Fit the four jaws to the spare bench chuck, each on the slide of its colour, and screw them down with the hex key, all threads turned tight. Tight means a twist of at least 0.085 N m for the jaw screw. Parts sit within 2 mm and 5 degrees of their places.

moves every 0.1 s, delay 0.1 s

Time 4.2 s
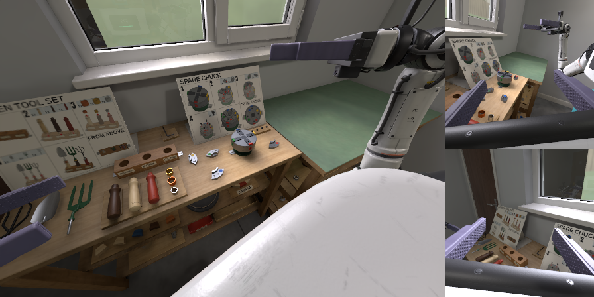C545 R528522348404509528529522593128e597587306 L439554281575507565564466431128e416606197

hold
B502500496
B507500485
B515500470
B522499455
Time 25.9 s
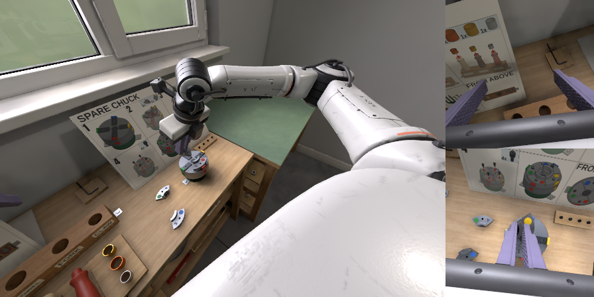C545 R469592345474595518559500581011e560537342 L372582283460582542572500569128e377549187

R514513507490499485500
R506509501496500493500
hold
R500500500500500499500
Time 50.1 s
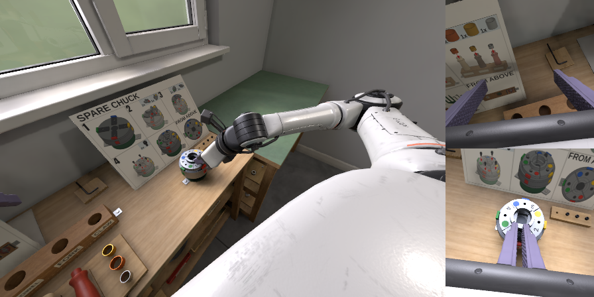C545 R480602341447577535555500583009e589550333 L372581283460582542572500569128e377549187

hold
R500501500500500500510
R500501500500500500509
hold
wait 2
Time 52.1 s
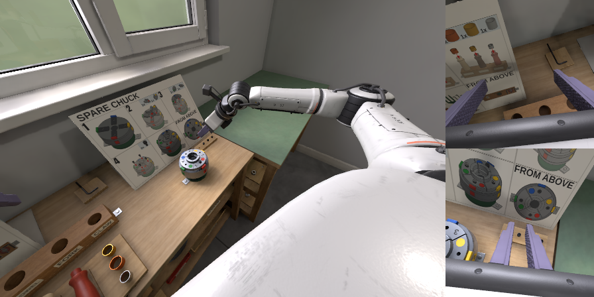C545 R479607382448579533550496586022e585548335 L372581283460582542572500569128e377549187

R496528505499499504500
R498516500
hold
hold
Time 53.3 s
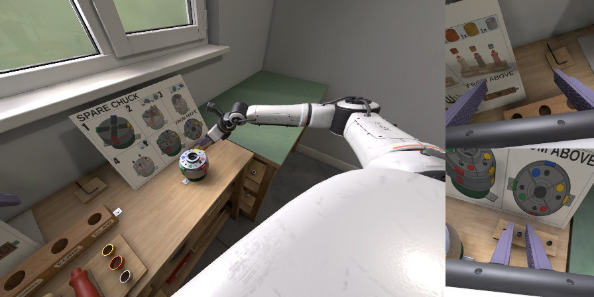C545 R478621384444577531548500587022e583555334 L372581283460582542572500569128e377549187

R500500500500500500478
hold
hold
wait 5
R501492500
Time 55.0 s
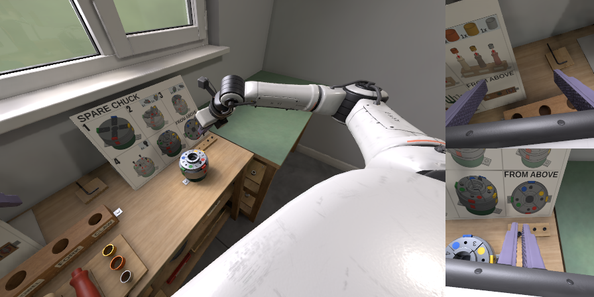C545 R481596374463582544578502562009e580547337 L372582283460582542572500569128e377549187

R497496474496534504500
R498498475499534500500
R500500475503533496500e442494507
R501502479507530493500e438482503
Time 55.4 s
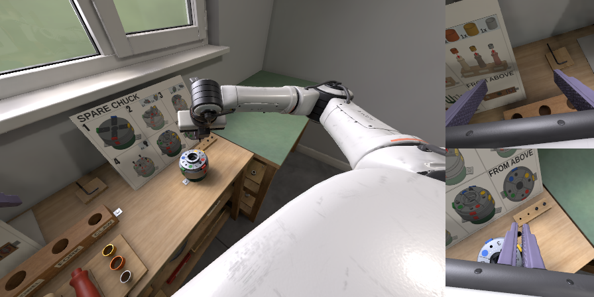C545 R480594362484583553598509516009e563548341 L372582283460582541572500569128e377549187

R502504484508526492500e442478498
R502509491506517495500e464485497
R501512497503508498500e484491498
R501509500e497495500
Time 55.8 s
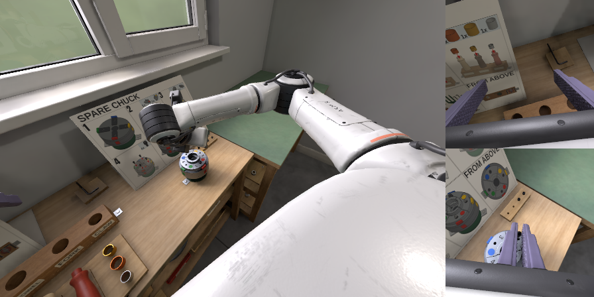C545 R480596356513577563598500479009e541541341 L372582283460582541572500569128e377549187

hold
hold
hold
R500505500e500500500
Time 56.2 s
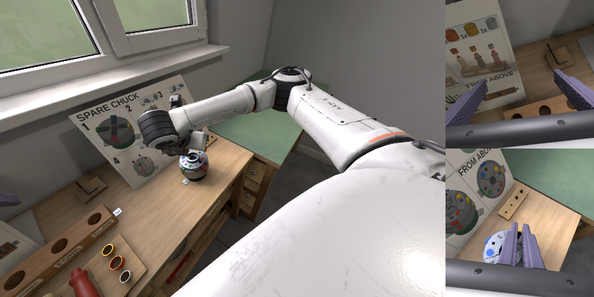C545 R480598355515577563597500477009e540539341 L372581283460582542572500569128e377549187

R500510500e499497500
R500511500e499497500
R500509499e499498500
R500506499e499497500
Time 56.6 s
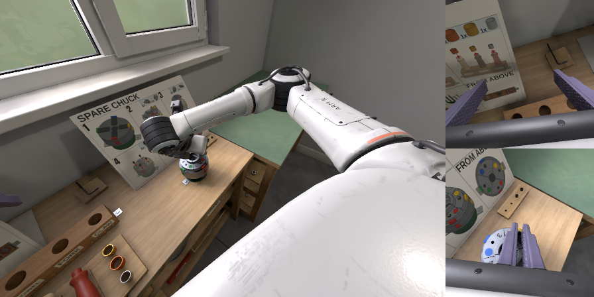C545 R480602356515576563597500477009e539539341 L372582283460582542572500569128e377549187

Re500499500
hold
hold
R499502500499499501510
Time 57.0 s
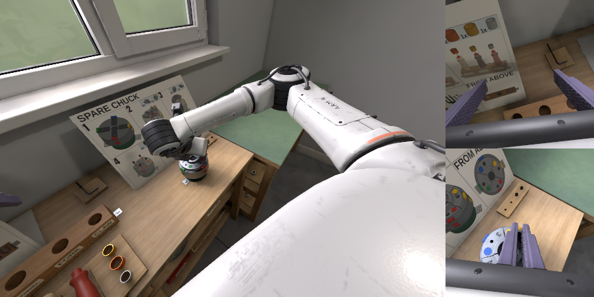C545 R481603355515576563597500477009e539538341 L372582283460582542572500569128e377549187

hold
R499502500500500500500
hold
hold
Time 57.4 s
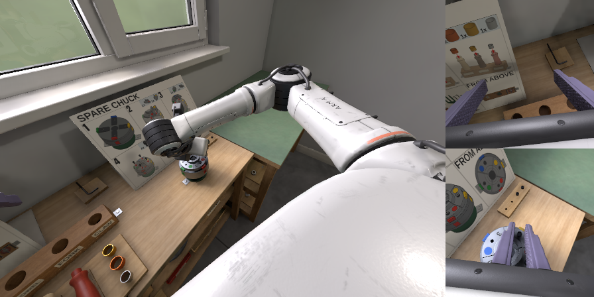C545 R480603355515577563597500477019e539538341 L372582283460582542572500569128e377549187

hold
R500492500499500500503e501489500
R500485501499498501500e507478501
R498485508496488507500
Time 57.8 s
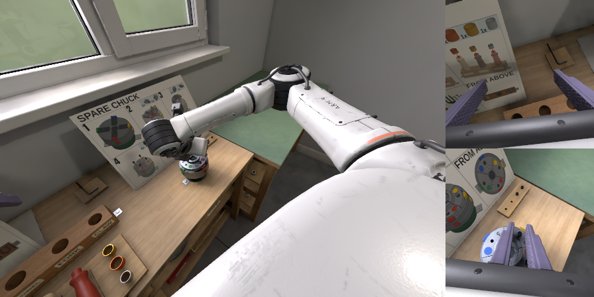C545 R480602355515577562597500477022e539537341 L372582283460582542572500569128e377549187

R498491516492478511500
R500495527493472510500
R502499533497469506500
R504501538502467500500
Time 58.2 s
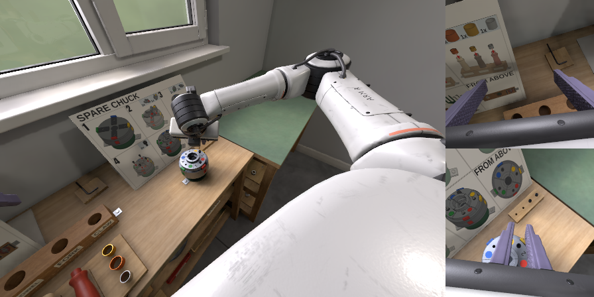C545 R480597362488582556599511505022e560532342 L372581283460582542572500569128e377549187

R507504541506466495500
R508511543508467494500
R508518543508469496500
R503530535506475499500
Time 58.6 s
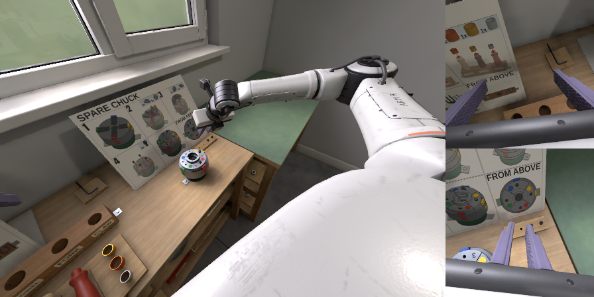C545 R483599380465580549585505552022e580535338 L372581283460582542572500569128e377549187

R498539524504482501500
R496536512503489501500
R497525504502495501500
R498513500
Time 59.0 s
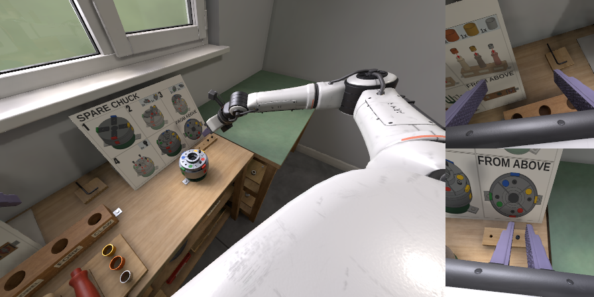C545 R483613391452577542566500575022e583541337 L372581283460582542572500569128e377549187

R499505500
hold
hold
R501505500
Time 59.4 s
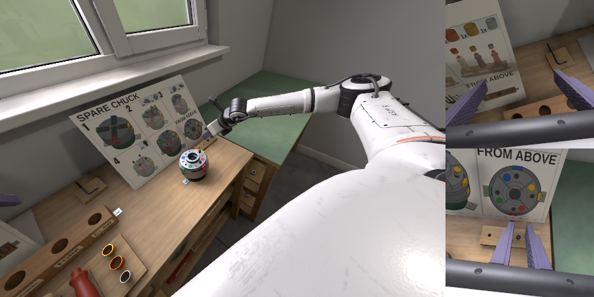C545 R482617391451576542566500576022e582542337 L372581283460582542572500569128e377549187

R501510499499500500500e497501501
R501511499e497500501
R501509500
R501506500
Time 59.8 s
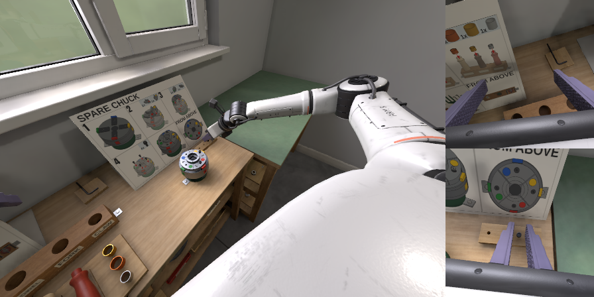C545 R483620391451577542566500576022e581543337 L372582283460582542572500569128e377549187

hold
hold
R499500499500500500478
hold
R500500500
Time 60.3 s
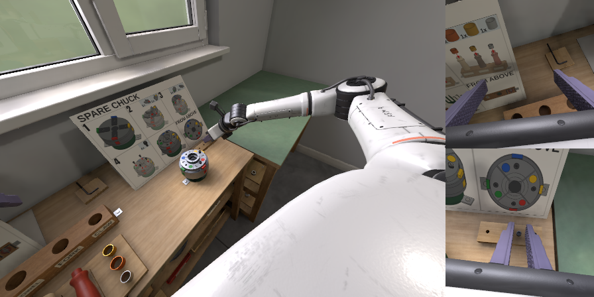C545 R483622391451577542566500575022e581544337 L372582283460582542572500569128e377549187

hold
hold
hold
hold
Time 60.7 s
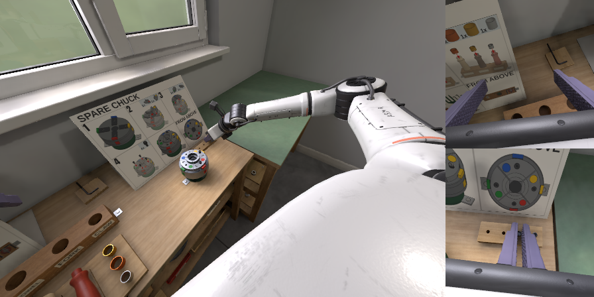C545 R483622391451577542566500575009e581544337 L372582283460582542572500569128e377549187

hold
R501489499
R502476498500500499500
R503460492501501497500
R502449484502502496500
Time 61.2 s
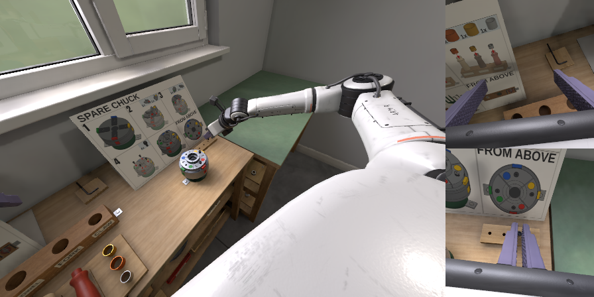C545 R483615390452577542566499575009e583542337 L372582283460582542572500569128e377549187

R494452472503504494500e497479501
R484462461503504494500
R475475453501503496500
R470486449498502500500
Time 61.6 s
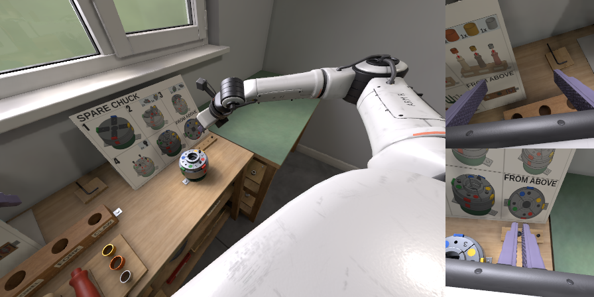C545 R479595376460578548569492572009e582534337 L372582283460582542572500569128e377549187

R469496447498501504500e473498508
R472504450498500506500e476501506
R482512467498500506500
R492515485
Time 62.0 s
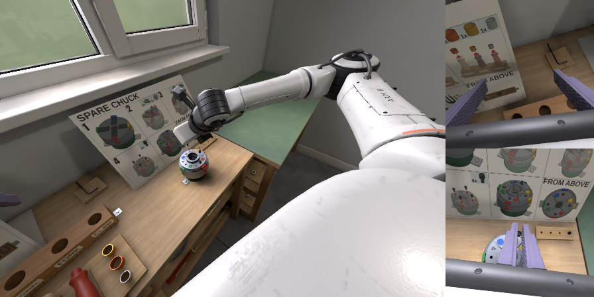C545 R467594355456577546570497571009e570532341 L372581283460582542572500569128e377549187

R498510495499499502500
hold
R500501500
hold
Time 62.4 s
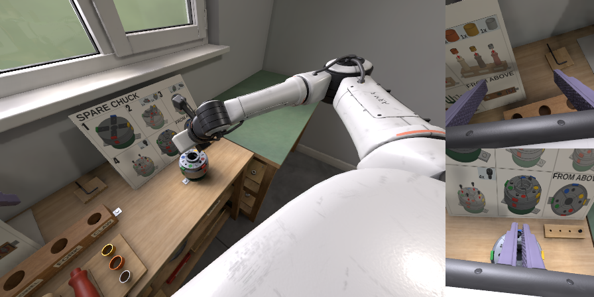C545 R466598353454576545570500571009e568534341 L372581283460582542572500569128e377549187

hold
R500504501
R500509500499500499500
R500511500
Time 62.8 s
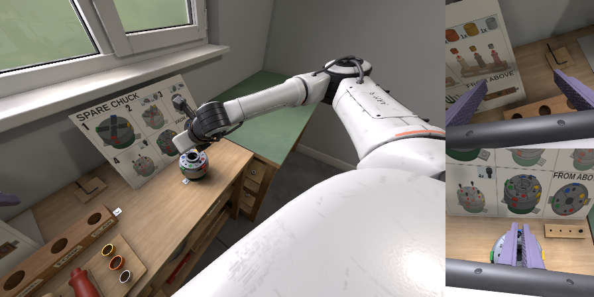C545 R465599353454577545570500571009e568535341 L372581283460582542572500569128e377549187

R500510500500500500500
hold
R500501500
R500501500
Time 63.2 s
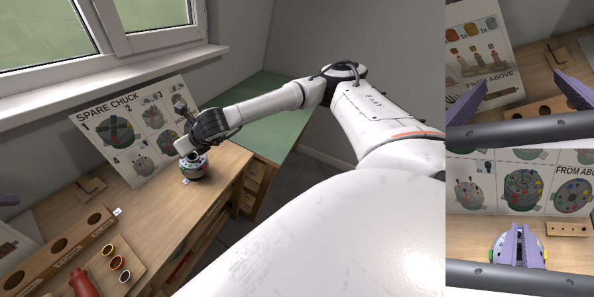C545 R465602353454577545570500571009e568537341 L372581283460582542572500569128e377549187

hold
R500501500500500500510
hold
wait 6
R501490501499501500503 L500507516503498498460
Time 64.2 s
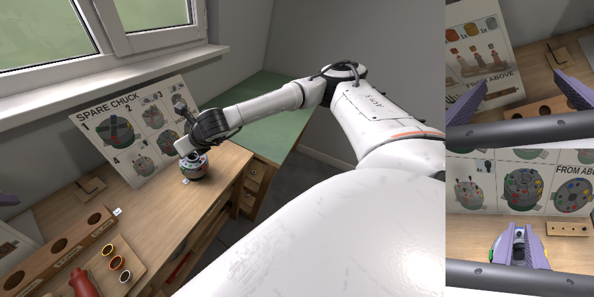C545 R465602353455577545570500571019e568537341 L372581283460582542572500569128e377549187

R505481506499502500500 L500514534506496496460
R515482525497506500500e515487496 L501518546507494496460
R526488544495511500500 L503519551508492496500
R532495555496513500500 L501521555507492497460
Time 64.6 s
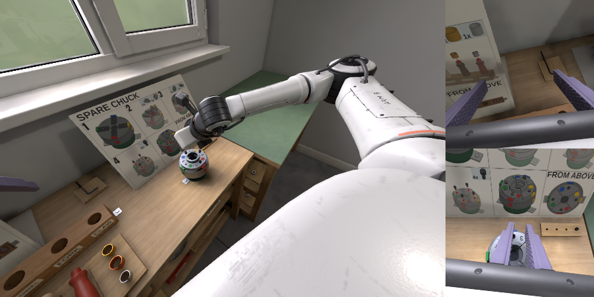C545 R469597357457578545573501568022e571534340 L372586295462581545568492573118e377554197

R532503557500514500500 L495525555505494499460
R530511556503513499500 L490527553501494504460
R526519554504511499500e505507499 L487530549496494508460
R519532545503509500500e498510502 L486537539495494509460
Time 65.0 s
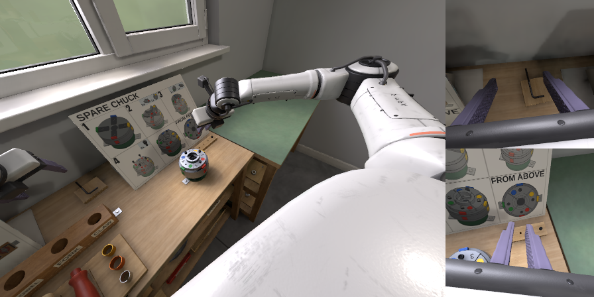C545 R482597382466579552585502552022e579535338 L371597319458579545560487579082e382561218

R511541534503507500500 L486543526495495508464
R503538519 L489538513497497505500
R499528508502501500500 L494526505499498503500
R499514501 L497514501
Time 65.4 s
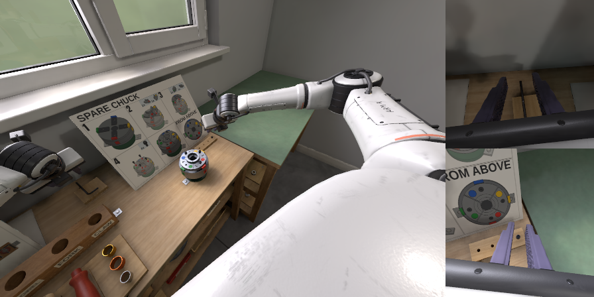C545 R488613397472577557590500543022e577541339 L366614331447577535555499584040e390566233

R499505499
hold
hold
hold
